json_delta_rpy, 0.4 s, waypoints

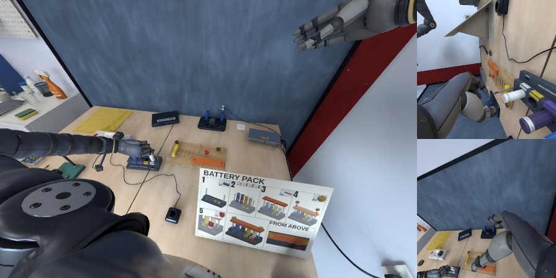R 560 38 611, -16 80 -57, 98 20 0, 96, tips 15 -12 123, 21 106 124, 4 106 125, -13 107 122, -28 104 102. L 383 526 137, 79 5 -61, -7 100 -1, 22, tips 15 -21 124, 15 -73 125, 7 -43 74, -10 -40 66, -21 -39 59. Base. Head 29 46. Camera 120 39 683, 61 33 -72, 48 -88 0

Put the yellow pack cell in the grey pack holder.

{"right": {"position": {"x": 0.9, "y": -0.1, "z": -0.5}, "rotation": {"roll": 0.0, "pitch": 0.5, "yaw": -0.1}}, "left": {"position": {"x": 71.6, "y": -45.7, "z": -10.3}, "rotation": {"roll": 0.4, "pitch": -1.8, "yaw": 10.2}, "thumb": {"thumb_x": 0.3, "thumb_y": -0.1, "thumb_z": 0.0}, "index": {"index_x": 0.1, "index_y": 0.5, "index_z": 0.0}, "middle": {"middle_x": 0.0, "middle_y": 0.0, "middle_z": 0.1}, "ring": {"ring_x": -0.1, "ring_y": 0.8, "ring_z": -0.5}, "little": {"little_x": 0.2, "little_y": 0.0, "little_z": 0.1}}}
